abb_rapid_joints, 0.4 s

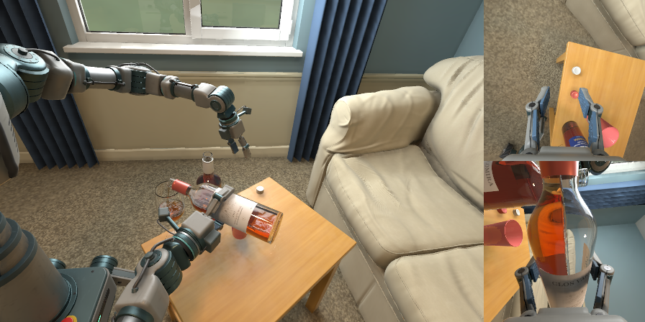R joints 68 37 -90 110 -56 -27 -155, 543 54 734, 62 79 0, 4 -3 100, 72. L joints 70 58 -61 94 60 -74 75, 610 378 662, 33 3 -94, 64 -75 19, 52. Torso joints 162. Camera 517 -371 1174, 10 80 -59, 99 -10 4
T_ROB_R: MoveAbsJ [68.4,36.7,-90.3,110.0,-56.1,-26.5,-154.6], vmax, fine, tool0;
T_ROB_R: g_MoveTo 72.3;
T_ROB_L: MoveAbsJ [70.1,58.3,-61.0,94.3,60.4,-74.4,75.2], vmax, fine, tool0;
T_ROB_L: g_MoveTo 51.6;
Set_torso [162.4];

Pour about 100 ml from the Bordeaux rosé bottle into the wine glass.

T_ROB_R: MoveAbsJ [64.3,36.0,-87.8,108.4,-57.3,-24.4,-147.8], vmax, fine, tool0;
T_ROB_R: g_MoveTo 62.5;
T_ROB_L: MoveAbsJ [70.1,58.4,-61.0,94.4,60.3,-74.4,75.3], vmax, fine, tool0;
